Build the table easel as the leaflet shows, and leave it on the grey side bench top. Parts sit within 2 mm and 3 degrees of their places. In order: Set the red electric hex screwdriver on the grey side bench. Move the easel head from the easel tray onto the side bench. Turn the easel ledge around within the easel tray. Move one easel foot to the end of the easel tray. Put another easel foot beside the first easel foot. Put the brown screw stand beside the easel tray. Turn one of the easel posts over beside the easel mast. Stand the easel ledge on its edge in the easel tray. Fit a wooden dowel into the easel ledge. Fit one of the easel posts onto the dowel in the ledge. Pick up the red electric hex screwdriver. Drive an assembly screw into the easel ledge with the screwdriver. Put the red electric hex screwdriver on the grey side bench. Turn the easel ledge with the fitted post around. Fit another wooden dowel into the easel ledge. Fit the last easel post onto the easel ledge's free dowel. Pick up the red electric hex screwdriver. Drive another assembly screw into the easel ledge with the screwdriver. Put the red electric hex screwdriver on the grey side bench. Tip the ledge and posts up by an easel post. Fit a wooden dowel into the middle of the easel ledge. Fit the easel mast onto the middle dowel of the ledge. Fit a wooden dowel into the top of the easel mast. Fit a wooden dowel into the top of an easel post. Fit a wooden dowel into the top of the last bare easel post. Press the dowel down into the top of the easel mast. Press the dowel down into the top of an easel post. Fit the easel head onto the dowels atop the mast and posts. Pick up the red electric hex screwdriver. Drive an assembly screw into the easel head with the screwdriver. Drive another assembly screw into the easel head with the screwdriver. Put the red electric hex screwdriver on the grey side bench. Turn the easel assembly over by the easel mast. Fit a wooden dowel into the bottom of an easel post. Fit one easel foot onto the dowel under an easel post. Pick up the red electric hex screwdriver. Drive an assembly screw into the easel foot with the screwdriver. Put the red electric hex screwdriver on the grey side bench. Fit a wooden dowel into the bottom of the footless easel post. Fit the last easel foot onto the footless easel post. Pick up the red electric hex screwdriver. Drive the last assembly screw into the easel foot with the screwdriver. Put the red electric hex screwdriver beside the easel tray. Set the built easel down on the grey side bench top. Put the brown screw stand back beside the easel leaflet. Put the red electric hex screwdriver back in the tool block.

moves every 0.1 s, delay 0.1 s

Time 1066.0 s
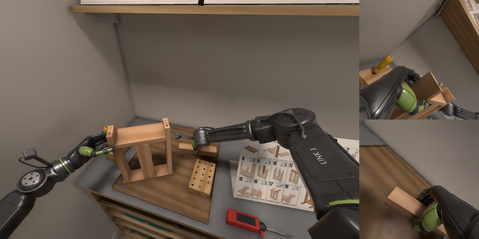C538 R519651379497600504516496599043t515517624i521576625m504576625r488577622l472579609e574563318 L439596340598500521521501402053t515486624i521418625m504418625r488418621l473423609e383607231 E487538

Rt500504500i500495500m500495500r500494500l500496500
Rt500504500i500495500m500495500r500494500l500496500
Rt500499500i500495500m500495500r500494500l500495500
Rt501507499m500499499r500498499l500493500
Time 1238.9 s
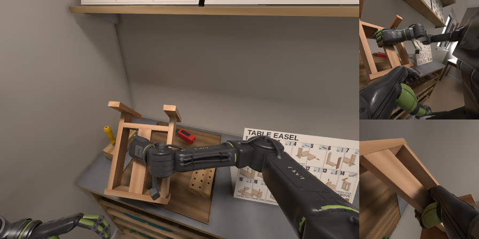C538 R466610345511566575401498517000t516542618i520557621m504547621r489552617l472583610e560585316 L443620269570554453435521427079t515500625i521407626m504406626r488406622l473405607e377595202 E487538

R502487495482508504500e493494503
R502487495483508505500e496494503
R503486495483508505500e497496502
R503485494483508506500t498524489r500497499e497496502
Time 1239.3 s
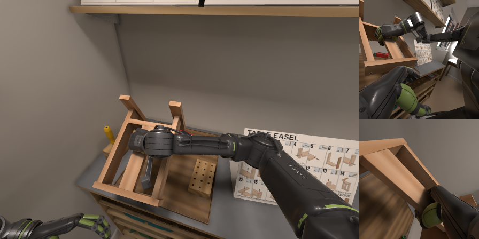C538 R467607342513584553404497529000t516542618i520557621m504547621r489552617l472583610e558583317 L443620269570554453435521427079t515500625i521407626m504406626r488406622l473405607e377595202 E487538

R502485495484508506500e497495502
R502485495484508506500
R501485495484508507500
R502485495485508508500
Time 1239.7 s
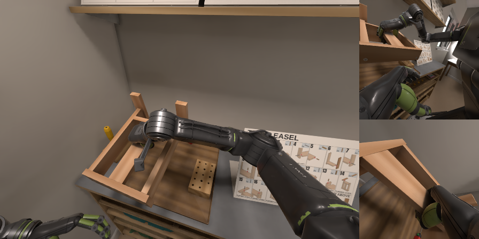C538 R468603340510595529409497541000t515542618i520557621m504547621r489552617l472583610e557582318 L443620269570554453435521427079t515500625i521407626m504406626r488406622l473405607e377595202 E487538

R502484495485509508500t499524490m501498500l501501500
R503484495486509508500
R502484494486509509500
R502484495486509509500
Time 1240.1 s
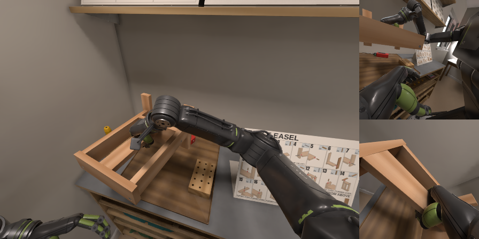C538 R468598337500600506415497553000t515541619i520556621m505547622r489552617l473584610e558584317 L443620269570554453435521427079t515500625i521407626m504406626r488406622l473405607e377595202 E487538

R502484496487509509500t500525489r500498499l500501500
R502484496487509510500
R502484496488509511500
R502484496488509511500
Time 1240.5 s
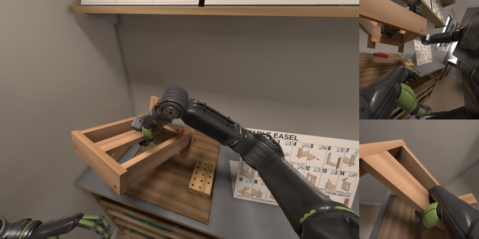C538 R467593335485598486424497565000t515541619i520556621m505547622r488552617l473586610e559587316 L443620269570554453435521427079t515500625i521407626m504406626r488406622l473405607e377595202 E487538

R503485496489510511500i500490497r500499500l500501500
R503485496489510511500
R503485496490510511500
R502485496490510512500
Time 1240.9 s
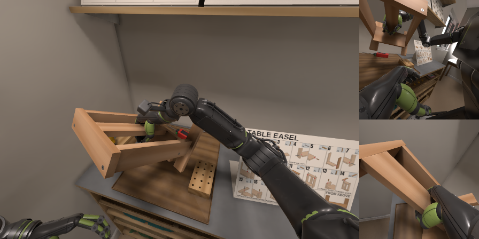C538 R467588333465590473435497576000t514541619i520557621m505547622r488553617l472587609e562591313 L443620269570554453435521427079t515500625i521407626m504406626r488406622l473405607e377595202 E487538

R502485496491510513500
R503487497491510513500t501524490i500490497
R503487497492510513500
R503487497493510513500
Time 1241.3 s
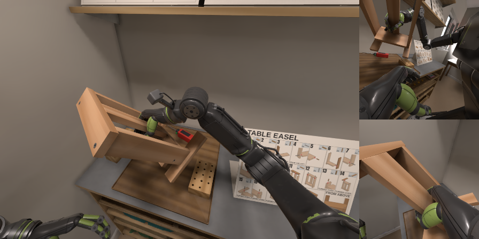C538 R466583332444576468448498585000t514541619i520557621m505547622r488553618l472587609e564598309 L443620269570554453435521427079t515500625i521407626m504406626r488406622l473405607e377595202 E487538

R503487497493510513500m500498499r500499500l501500500
R503488497494510513500
R503489497494510514500
R503490497495510514500
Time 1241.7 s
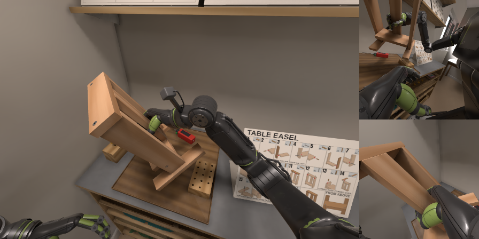C538 R466579331424559471463498593000t514541619i521557621m505547622r488553618l473588609e566606303 L443620269570554453435521427079t515500625i521407626m504406626r488406622l473405607e377595202 E487538

R503490497495510514500t502524490i500491497l500501500
R503490497496511514500
R503491497497511514500
R503492497498510514500
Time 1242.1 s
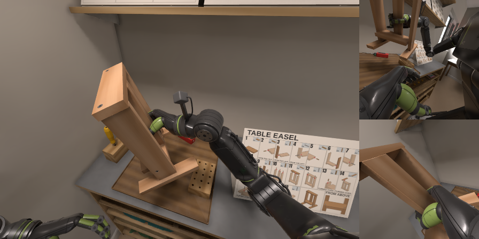C538 R466575331409538481479499598000t514541619i521556621m505547622r488553618l472591608e564615295 L443620269570554453435521427079t515500625i521407626m504406626r488406622l473405607e377595202 E487538

R503493497498510514500
R503493497498509512500
R503494497499508510500
R502495498500505507500
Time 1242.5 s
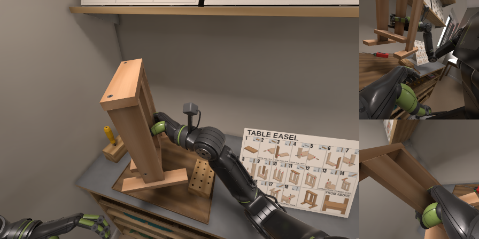C538 R467572331402517494493499600000t514541619i521556621m505547622r488553618l472591608e560624284 L443620269570554453435521427079t515500625i521407626m504406626r488406622l473405607e377595202 E487538

R501496498500503504500t503524491i500492498m500499500l501499500
hold
hold
Rt503525489m500498499r500499500l500498501
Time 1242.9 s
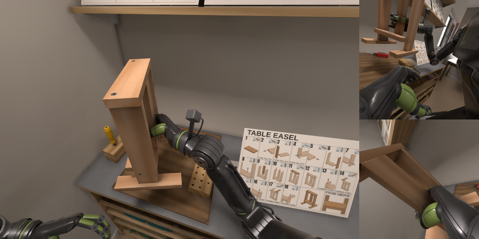C538 R467572331401511498498499600000t514540619i521557622m505548623r488553618l473591608e558626281 L443620269570554453435521427079t515500625i521407626m504406626r488406622l473405607e377595202 E487538

hold
hold
R502497499500500498500t503524490l501498501
Rl501502499
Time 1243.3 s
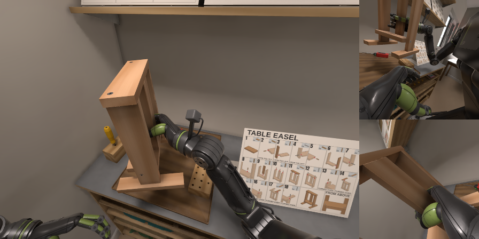C538 R467572331401512498498499600000t515541619i521557622m505548623r488553618l472593608e558626282 L443620269570554453435521427079t515500625i521407626m504406626r488406622l473405607e377595202 E487538

hold
hold
B499500497
B496500484
B492500466
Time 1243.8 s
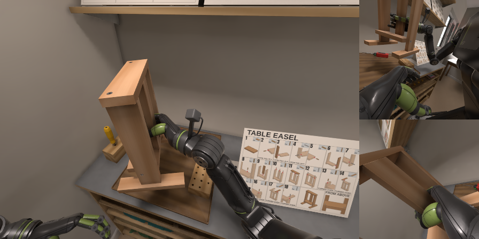C538 R467572331401512498498500600000t515541619i521557622m505547623r488553618l472595607e559625281 L443620269570554453435521427079t515500625i521407626m504406626r488406622l473405607e377595203 E487538

R503496497 B489500451
B487500447
B488500452
B492500466
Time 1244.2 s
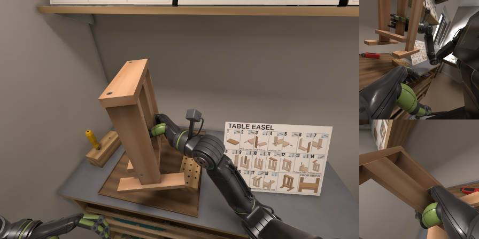C538 R467572331401512498498500600000t515541619i521557622m505547623r488553618l472596607e559626280 L443620269570554453435521427079t515500625i521407626m504406626r488406622l473405607e376595203 E487538

Rl501501500 B497500485
B499500497
B500500499
Rl501503499 B499500496
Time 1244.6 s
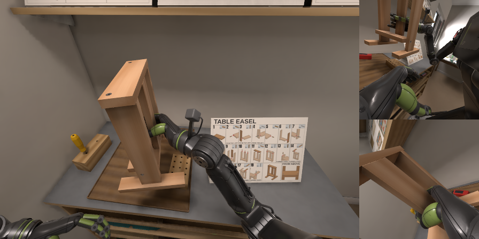C538 R466572331401512498498500600000t515541619i521557622m505548623r488553618l472597606e558625282 L443620269570554453435521427079t515500625i521407626m504406626r488406622l473405607e377595202 E487538

B499500494
B498500493
B498500491
L501499499 B497500490
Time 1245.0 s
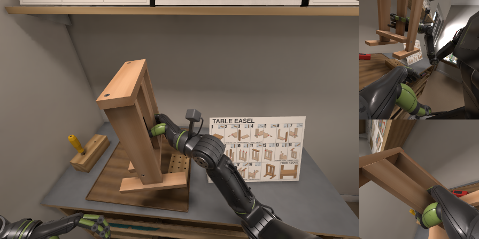C538 R467572331401512498498500600000t515541619i521557622m505548623r488553618l473599605e558626281 L443620269570554453435521427079t515500625i521407626m504406626r488406622l473405607e377595202 E487538

B497500489
B497500487
B497500486
B496500485
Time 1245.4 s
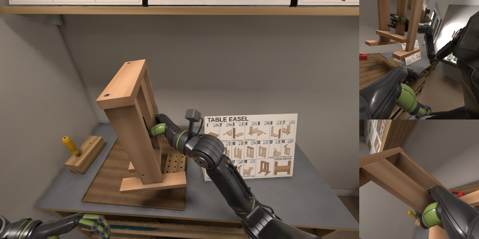C538 R467572331401512498498500600000t515541619i521557622m505548623r488553618l473599605e558626281 L443620269570554453435521427079t515500625i521407626m504406626r488406622l473405607e377595203 E487538

B496500484
B496500483
B496500483
Rt504523491l500499500 B496500483
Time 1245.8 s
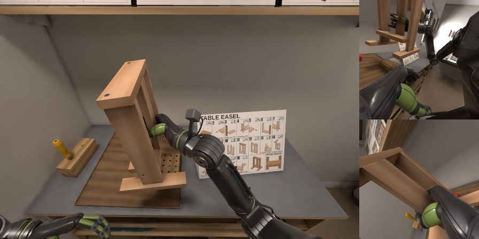C538 R467572331401512498498500600000t515541619i521557622m505548623r488553618l473599605e558626281 L443620269570554453435521427079t515500625i521407626m504406626r488406622l473405607e377595203 E487538

B496500483
B496500483
Rt503524490l500499501 B496500483
B496500483
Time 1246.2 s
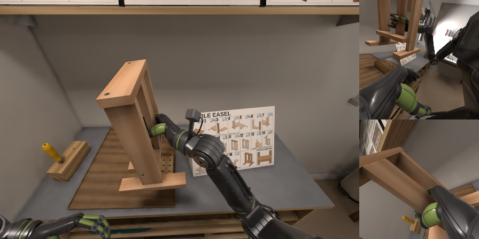C538 R467572331401512498498500600000t516541619i521557622m505547623r488553618l473598606e558626281 L443620269570554453435521427079t515500625i521407626m504406626r488406622l473405607e377595203 E487538

B496500484
Rm500498498l501501499 B496500484
B497500485
Rm500498499l500503499 B497500486
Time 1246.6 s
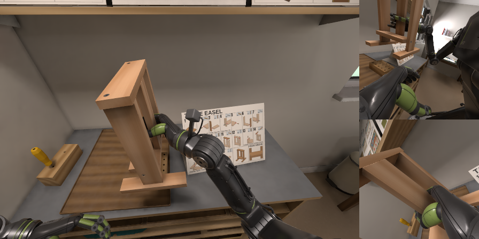C538 R467572331401512498498500600000t515541619i521557622m505547622r488554618l473598605e558626281 L443620269570554453435521427079t515500625i521407626m504406626r488406622l473405607e377595203 E487538

Rl500488504 B497500487
Rl500497502 B497500488
Ri499491497r500498499l500495502 B497500490
Rr500498499l500493502 B498500491
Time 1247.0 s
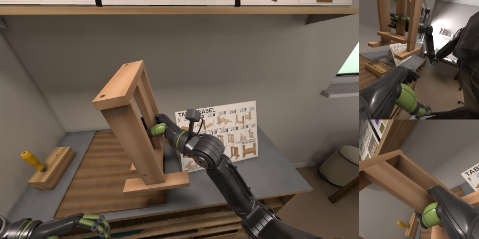C538 R467572331401512498498500600000t516541619i521557622m504547622r488553618l472596606e558626281 L443620269570554453435521427079t515500625i521407626m504406626r488406622l473405607e377595202 E487538

Rl501499500 B498500493
Ri500490496l502499500 B499500494
Rt500524489r500502502l501500500 B499500496
Rl501500500
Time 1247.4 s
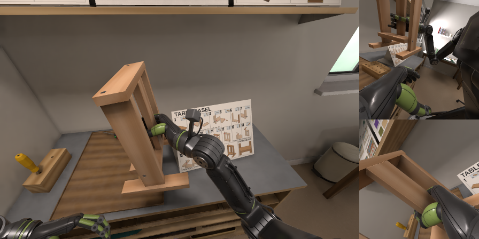C538 R467572331401512498498500600000t517541619i521556621m504546622r488552617l472593608e558626282 L443620269570554453435521427079t515500625i521407626m504406626r488406622l473405607e377595202 E487538

Rt501524490i500492498r500500501
Rt501523491i500493499r500497499l501500500 B500500499
hold
Rt501524490i500491497r500497499l501501500 B500500498
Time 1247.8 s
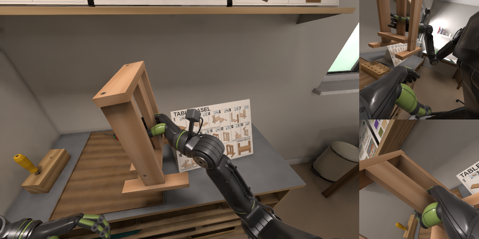C538 R467572331401512498498500600000t516541619i521557622m504546622r488552619l472595607e558626282 L443620269570554453435521427079t515500625i521407626m504406626r488406622l473405607e377595202 E487538

Rm500500501 B499500498
Rl502501499 B499500497
Ri499493498m500499500r501497499l501502499 B499500497
Rt503524490m500498499l501504498 B499500496
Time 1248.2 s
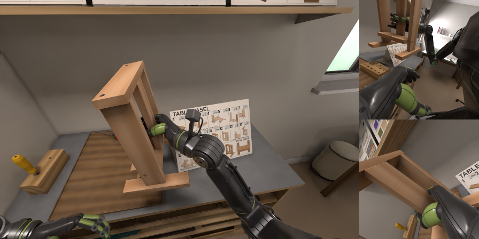C538 R467572331401512498498499600000t515541619i522556621m504547623r488552619l473597606e558626282 L443620269570554453435521427079t515500625i521407626m504406626r488406622l473405607e377595202 E487538

Rr501497498l500495502 B499500496
Ri500491498m500499499l500502499 B499500495
B499500494
Rr500499499l500495502 B499499494
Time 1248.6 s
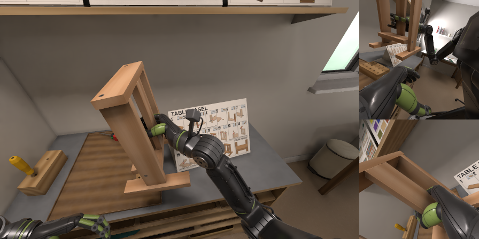C538 R467572331401512498498500600000t515541619i522558622m504547623r489551617l473600605e558626282 L443620269570554453435521427079t515500625i521407626m504406626r488406622l473405607e377595202 E487538

Rl500501500 B499499494
B498500493
Ri499490496l500502499 B498500493
Rt503523490l500501499 B498500493
